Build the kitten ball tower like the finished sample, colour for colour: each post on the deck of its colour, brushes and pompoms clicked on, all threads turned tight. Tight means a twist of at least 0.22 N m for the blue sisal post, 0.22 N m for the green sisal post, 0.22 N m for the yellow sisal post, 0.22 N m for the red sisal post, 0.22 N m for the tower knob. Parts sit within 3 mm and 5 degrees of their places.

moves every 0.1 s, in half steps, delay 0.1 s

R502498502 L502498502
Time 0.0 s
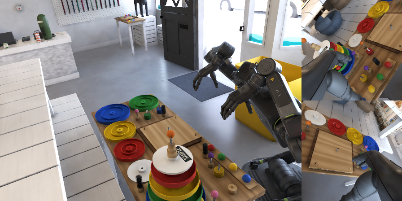C529 R560648539500600500400500497096t515488623i521606624m504606625r487607622l472604602e588631612 L576642460500600500600500503096t515512623i521394624m504394625r487393622l472396602e614642401

hold
Li501500500r500511501l500502501
Li502500500m501500500r500542494l502524507
Li502500500m502500500r502563467l506554496
Lr503549448l507560468
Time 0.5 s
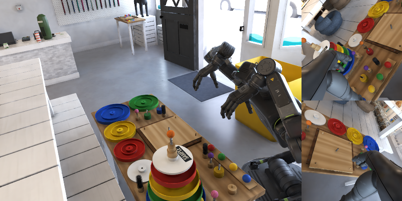C529 R560648539500600500400500497096t515488623i521606624m504606625r487607622l472604602e588631612 L576642460500600500600500503096t515512623i523395624m505394625r488440612l474426609e614642401

Lr502521458l505536455
Ll501510466
Ll500499485
Lr500500498
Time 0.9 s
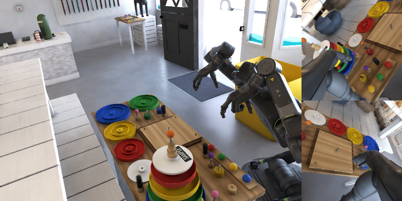C529 R560648539500600500400500497096t515488623i521606624m504606625r487607622l472604602e588631612 L576642460500600500600500503096t515512623i523394624m506394625r490461570l478462564e614642401

Lr500500498l500499497
Ri501500500r500489501l500498501 Lr500500498
Ri502500500m501500500r500458494l502476507 Lr500500498
Rm502500500r502437467l506446496 Ll501500500
Rm502500500r503451448l507440468 Lr500499499
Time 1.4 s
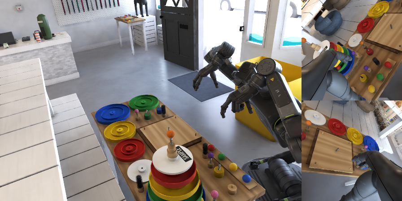C529 R560648539500600500400500497096t515488623i523605624m505606625r487575619l473587608e588631612 L576642460500600500600500503096t515512623i523394624m506394625r490461567l478461560e614642401

Ri501500500l505464455 Lr500499499
Rl501490466
Rl500501485
Rr500501495
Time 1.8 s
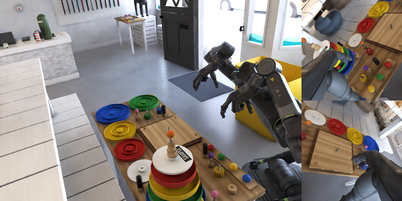C529 R560648539500600500400500497096t515488623i524605624m506606625r490539571l479538564e588631612 L576642460500600500600500503096t515512623i523394624m506394625r490460567l479461560e614642401

R502494502l500501497 L502494502
R504486501e495496497 L504486501e502490502
R506474501500500502500e495490495 L509474502500500502500e504480501
R509464502e497480496 L509464502e506470501
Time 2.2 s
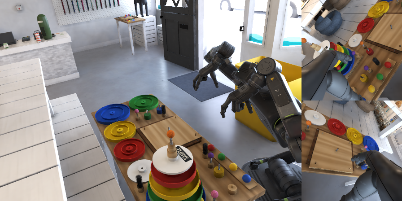C529 R560646539500600500400500497096t515488623i524605624m506606625r490540566l478539560e587629612 L576640460500600500600500503096t515512623i523394624m506394625r490460566l479461560e615640401

R507460503500500502500e502472498 L507460503498500502500e506464501
R504454501e506466497 L504454501e505458503
R504448501e505462495 L504446501e501456506
R504444501e509458494 L502442502e503454506
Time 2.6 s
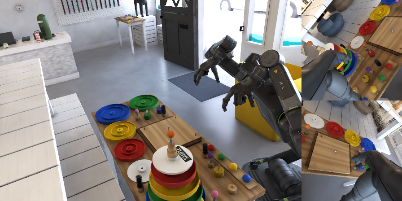C529 R561638539499600500400499497096t515488623i524605624m506606625r490540566l478539560e588624611 L577632460499600500600501503096t515512623i523394624m506394625r490460566l479461560e616633402

R502448502e512458498 L502448502e507456503
R500456502e510462500 L502456502e510460500
R500458502498500502500e512462500 L502458502500500502500e512458500
R502456502e512460500 L500456502e513458502
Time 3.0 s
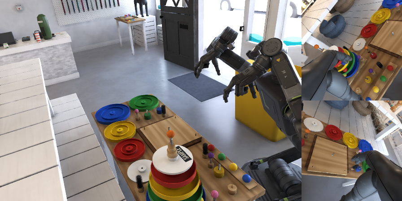C529 R561627539499600500400499497096t515488623i524605624m506606625r490540566l478539560e591613610 L577621460499600500600501503096t515512623i523394624m506394625r490460566l479461560e618622403

R502458502e512462500 L502458502e513458502
R500456502500500500500e511460496 L500456502e511458502
R500454502e511460496 L500454502e509456504
R502454502e511458496 L500454502500500500500e509456504
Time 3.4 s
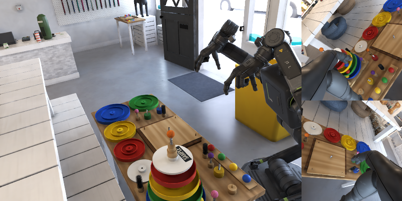C529 R561619539498600500400498497096t515488623i524605624m506606625r490540566l478539560e593607610 L577613460498600500600502503096t515512623i523394624m506394625r490460566l479461560e620615403

R502456502e512458498 L502454502e511456504
R500452502e513458496 L502452502e511454504
R500458502e511462496 L500458502e509460504
R500466502e509468496 L500464502e507464503
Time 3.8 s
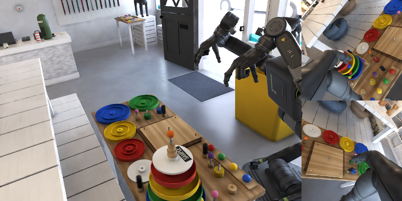C529 R561608539498600500400498497096t515488623i524605624m506606625r490540566l478539560e596596609 L577603460498600500600502503096t515512623i523394624m506394625r490460566l479461560e623604404

R500462502e509466496 L500460502e507462505
R500460502500500500500e509466494 L502458502500500500500e507462505
R502464502e507468495 L502464502e505466503
R502462502e508466497 L500462502e505464503
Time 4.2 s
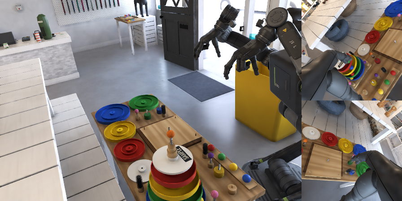C529 R561601539499600500400499497096t515488623i524605624m506606625r490540566l478539560e598590608 L577595460499600500600501503096t515512623i523394624m506394625r490460566l479461560e624597404

R500456502e509462496 L500456502e505458505
R500456502e507462495 L500456502e505460505
R500456502e507462495 L500456502e505458505
R500454502e507462495 L500454502e503456506
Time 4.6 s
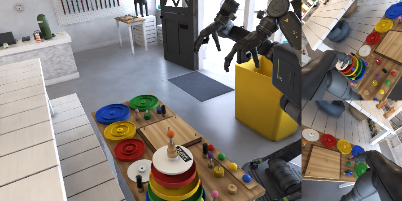C529 R561594539499600500400499497096t515488623i524605624m506606625r490540566l478539560e600584608 L577588460499600500600501503096t515512623i523394624m506394625r490460566l479461560e625591405

R500454502500500498500e507462495 L500454502e503458506
R500454502e505462493 L500454502500500500500e501460506
R500458502e503466493 L500456502e501460506
R500454502e503464493 L500452502500500498500e499458508
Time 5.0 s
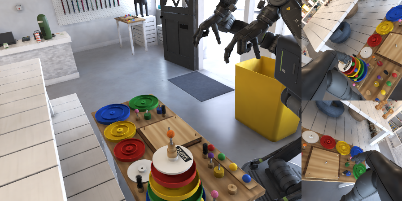C529 R560584539500600500400500497096t515488623i524605624m506606625r490540566l478539560e601574606 L576578460499600500600501503096t515512623i523394624m506394625r490460566l479461560e626580406

R500458502e503466493 L500456502e497462507
R500460502e501470494 L500460502e497466505
R500468502e499474496 L500468502e500470502
R500476502e497484496 L500476502e496480503
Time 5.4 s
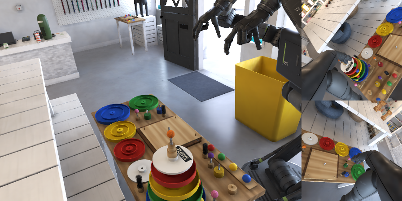C529 R560576539500600500400500497096t515488623i524605624m506606625r490540566l478539560e601568605 L576570460500600500600500503096t515512623i523394624m506394625r490460566l479461560e625573408

R502486502e495496493 L502484502e492494503
R502492502e495504493 L502492502e491502506
hold
hold
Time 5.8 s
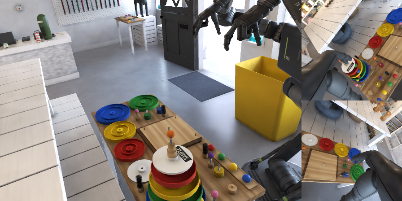C529 R559574539500600500400500497096t515488623i524605624m506606625r490540566l478539560e600568604 L575568460500600500600500503096t515512623i523394624m506394625r490460566l479461560e624573408

R504494501500500500500
hold
hold
B503499502
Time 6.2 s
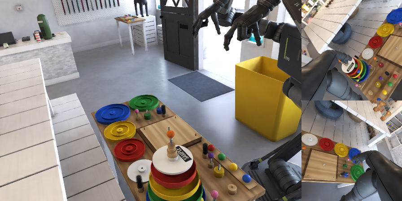C529 R560574539500600500400500497096t515488623i524605624m506606625r490540566l478539560e600568604 L576568460500600500600500503096t515512623i523394624m506394625r490460566l479461560e624572408

B510495509
B520489517
B531484526
B540480533
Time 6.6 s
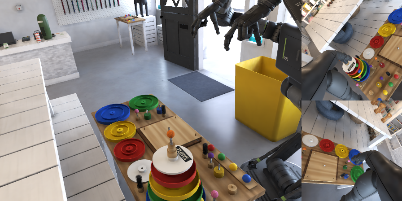C529 R555573537499600501400499493096t515488623i524605624m506606625r490540566l478539560e589568604 L574567458499600500600501506096t515512623i523394624m506394625r490460566l479461560e621572410

B548476540
B554474544
B557473547
B559472549
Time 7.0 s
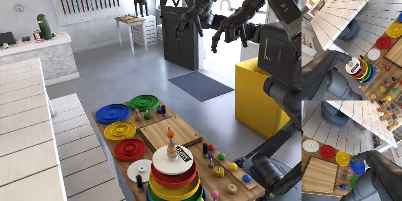C529 R531574532500600500402500482096t515488623i524605624m506606625r490540566l478539560e557568602 L559568456500600500598500518096t515512623i523394624m506394625r490460566l479461560e614572412

B559471550
B557473548
B554474545
B547477540
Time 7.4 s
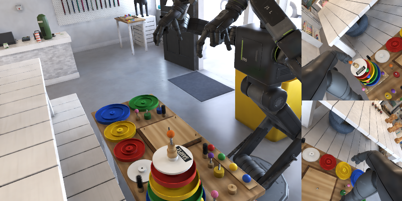C529 R505574520500600500405500467096t515488623i524605624m506606625r490540566l478539560e522568594 L544568450500600500595500532096t515512623i523394624m506394625r490460566l479461560e605572414

B541480535
B532484527
B522488519
B511494510
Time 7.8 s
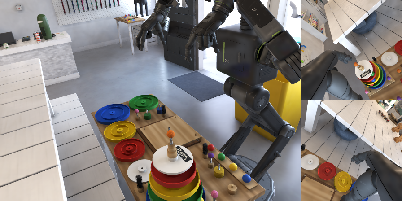C529 R490574511500600500409500459096t515488623i524605624m506606625r490540566l478539560e502568587 L535568444500600500591500541096t515512623i523394624m506394625r490460566l479461560e600572415

R509496502
hold
hold
hold
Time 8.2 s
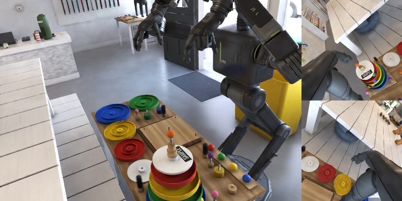C529 R489574510500600500409500458096t515488623i524605624m506606625r490540566l478539560e500568586 L535567444500600500591500542096t515512623i523394624m506394625r490460566l479461560e600572415

hold
hold
hold
hold
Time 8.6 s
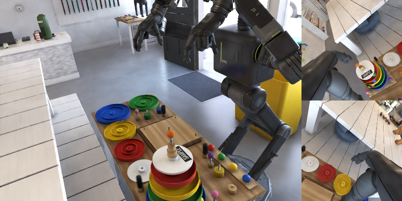C529 R488574510500600500409500458096t515488623i524605624m506606625r490540566l478539560e500568586 L534568443500600500591500542096t515512623i523394624m506394625r490460566l479461560e600572415

hold
hold
R494510513500498500500t500503501i500494501m500497500e500500520 L503514506500504500500t500497501i500506501m500503500e515504493
R486526525t500508501i500489501m500492500e498500545 L506534509500508500500t500492501i500511501m500508500e534508488
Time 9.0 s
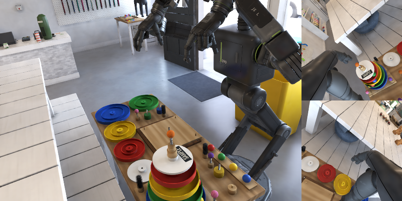C529 R489574510500600500409500457096t515488623i524605624m506606625r490540566l478539560e500568587 L535568444500600500591500542096t515512623i523395624m506394625r490460566l479461560e601573415

R478556545500494500500t500512501i500486500m500488500e498512578 L510570512500514500500t500488501i500514501m500512500e557522477
R472584560498492500500t500512500i500488500m500488500e495540592 L515602518500520500500t500488500i501512500m500512500e562542474
R468604569498490500500t500511500i500488500m500488500e493568597 L520626519500522500500t500489500i501511500m500512500e563562476
R464612570500490500500t500512500i500487500m500488500e499578594 L518634519500524500500t500488500i500511500m500512500e563566480
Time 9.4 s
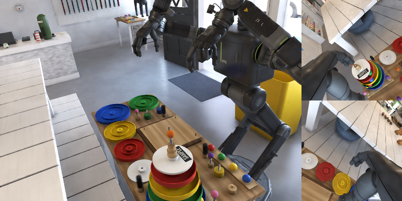C529 R484587519500600500411500454073t515502624i524588625m506592625r490540566l478539560e499575604 L537584446500600500595500532073t515498624i524412626m506408625r490460566l479461560e612580410

R464614568500488500500t500514500i500488500m500488500 L517636517500524500500t500486500i500511500m500512500
R466614567500488500500t500512500i500495500m500488500 L517634517502526500500t500488500i500505500m500512500
R467612567500490500500t499500500m500499500 L519632515502526500500t500496500i500505500m500505500
R467612567500490500500t501511499i499492499m500495499r500500499l501500499 L519632515500524500500t500498500m500505500
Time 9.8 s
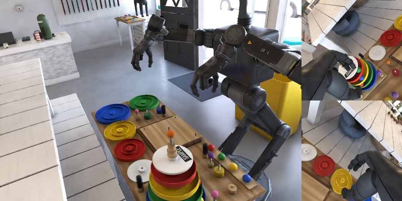C529 R477608531500600500415500447046t515516624i524576625m506579625r490540566l478539560e501587618 L540609449500600500599500517047t515484624i524423626m506422625r490460566l479461560e622590408

R466612567500490500500t500501500i500498500m500497500r499500500l501500500 L519634517500524502500t500497500i500503500
R466616567500490500500m500498500r499500500 L517636517500524500500t500491499i499505499m500505499r500500499l500500499
R465614565500490500500t501516497i500493499m500491498r500500499l500500499 L517634515500524500500t500499500i500501500m501500500l500501500
R465614565500490500500t500501500i500501500m500499500r501500500l500500501 L517634515500526500500t500501500i500499500l500501500
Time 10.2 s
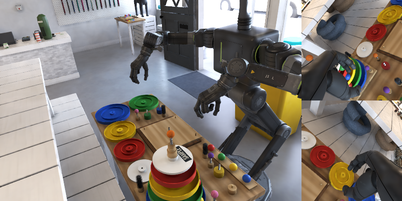C529 R469635546500600500420500441040t515519624i524573625m506575625r490540566l479539559e511601637 L544641452500600500600500497035t515478624i523428625m506428625r490460566l479461559e635601409

R465614565500490500500l500500501 L517634515500526502500l500500501
R465614563500490500500r500500501 L515632514500524502500
R467614563500488500500 L514630512500522500500
R467616563500488500500 L514622512500522500500
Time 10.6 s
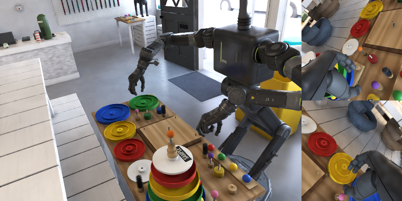C529 R462659559500600500424500435038t515520624i523574625m506574625r490540566l479539560e517606645 L547668455500600500598500480039t515480624i524426625m507426625r490460566l479461560e637608410

R466612561498490500500 L510592510500518500500
R471604554498492502500e507516503 L507558505500510502500
R479580538500494502500 L502528502500504502500
R488552523500496502500 L502508500500502500500
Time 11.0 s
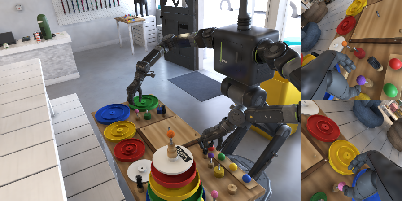C529 R456681571500600500429500429039t515520624i523574625m506574625r490540566l479539560e519610646 L549686457500600500595500469040t515480624i524426625m507426625r490460566l479461560e636613411

R496524509500498500500
hold
hold
hold
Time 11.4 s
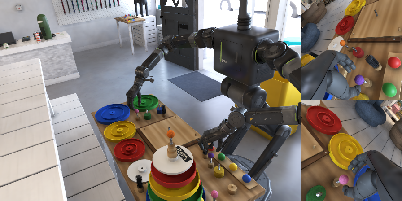C529 R455686573500600500430500428039t515520624i523574625m506574625r490540566l479539560e519611645 L549686457500600500595500469040t515480624i524426625m507426625r490460566l479461560e636613411

hold
hold
R502496498
hold
L500498498
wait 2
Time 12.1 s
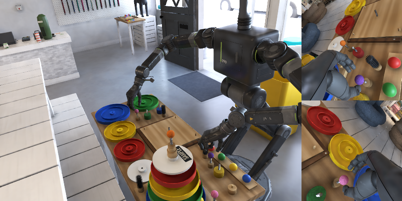C529 R455686572500600500430500428039t515520624i523574625m506574625r490540566l479539560e519611645 L549686457500600500595500469040t515480624i524426625m507426625r490460566l479461560e636613411

hold
R498508500
R496524503
R496548503
R498566500
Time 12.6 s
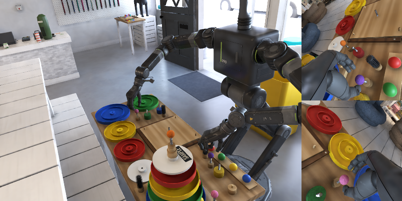C529 R454689573500600500430500428039t515520624i523574625m506574625r490540566l479539560e519613644 L549686457500600500595500469040t515480624i524426625m507426625r490460566l479461560e636613411

R500576500
R502574500
R502556500
R502536500
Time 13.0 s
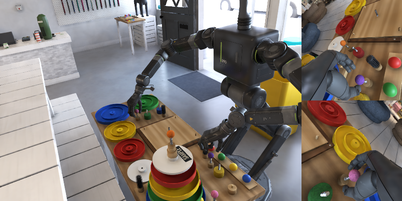C529 R454702573500600500430500428039t515520624i523574625m506574625r490540566l479539560e518618641 L549686457500600500595500469040t515480624i524426625m507426625r490460566l479461560e636613411

R500516500
hold
hold
hold
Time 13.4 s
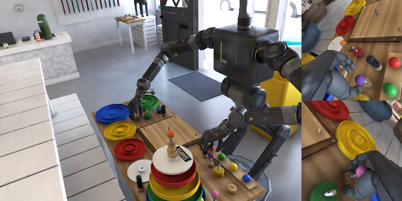C529 R454708573500600500430500428039t515520624i523574625m506574625r490540566l479539560e517621639 L549686457500600500595500469040t515480624i524426625m507426625r490460566l479461560e636613411

R500498500500498500500t500505500i500495500m500495500
R500498500500496500500
R500498500500496500500t500505500i500495500m500495500
R500498500500496500500t500504500i500495500m500495500
R500498500500496500500t500504500i500496500m500495500
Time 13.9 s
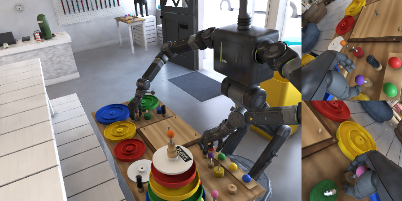C529 R454708573500600500432500427028t515525624i523568625m506568625r490540566l479539560e517621639 L549686457500600500595500469040t515480624i524426625m507426625r490460566l479461560e636613411

R500498500500494500500t500504500i500495500m500495500
Rt500499500i501500500m500495500
R500498500500496500500t500505499i500498499m500498499l500500499
R502498500t501516495i499494498m500495497r500500498l500500498
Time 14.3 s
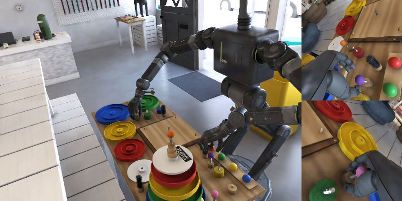C529 R454708573500600500434500425023t515526625i524565626m506564626r490540566l479539560e517621639 L549686457500600500595500469040t515480624i524426625m507426625r490460566l479461560e636613411

Rt502524492i498490497m500492496r500500497l501500497
Rt501518495i499492498m500493497r500500497
Ri499491498m500492497r500500497l501501497
Rt501517495i498490497m500491497r500500497
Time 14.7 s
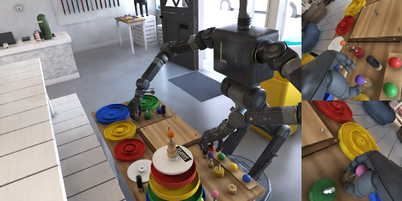C529 R454708573500600500435500424020t515529624i524565625m506564625r490540563l479539557e517621639 L549686457500600500595500469040t515480624i524426625m507426625r490460566l479461560e636613411

Ri498490497r500500497l500500498
R500494500t502519494m499491496r500500497l500500498
R500480500500496500500l500500498
R506460497500492500500t502520494i498490497m500490496r500501497l500501498
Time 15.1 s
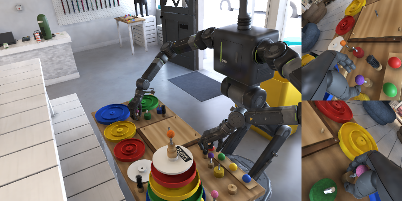C529 R454707573500600500435500424020t515529624i524565625m506564625r490540560l479540554e517620639 L549686457500600500595500469040t515480624i524426625m507426625r490460566l479461560e636613411

R525434481500484500500i498489497l500501498
R550420464500478500500t502521493e507460525
R577428443500472500500r499501499l500501499e506466521
R597450429500470500500t502524492i498487496m499489495l500501499e502482510 L502498500
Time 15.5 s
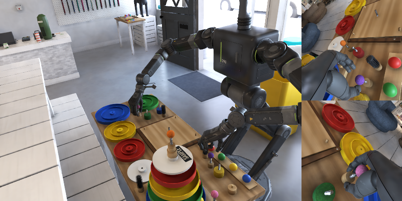C529 R461694568500600500445500417020t515529624i524565625m507564625r490541557l478541552e518613644 L548686457500600500595500469040t515480624i524426625m507426625r490460566l479461560e635613411

R608470421500470500500r500501499
R609478419500470500500r500502499
R613488416500470498500
R611492417500470498500
